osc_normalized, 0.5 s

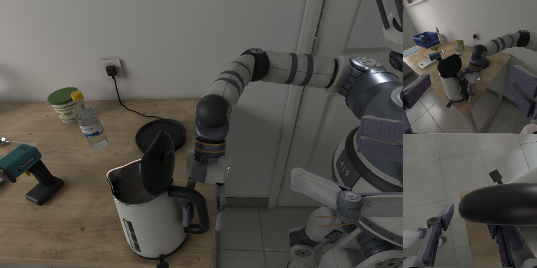R 417 136 97, 11 50 -86, 98 -21 0, 54. L 257 222 384, 66 -70 -29, -75 -64 -16, 120. Camera 369 411 576, 10 -75 -65, -100 -7 -7

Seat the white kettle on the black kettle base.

[0.000, 0.000, 0.000, 0.000, 0.000, 0.000, 0.83, 0.000, 0.000, 0.000, 0.000, 0.000, 0.000, -1.00]
